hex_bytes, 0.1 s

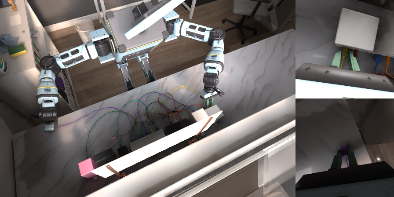R -634 1047 381, -41 90 -10, -26 -1 97, 19. L 410 1023 538, 18 91 -38, -91 0 -41, 22. Base. Camera 1069, 0 87 50, 100 0 0

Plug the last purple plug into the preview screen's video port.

82A7BE76C81F7FE7B2FF27BB805756800800800CCE800800800
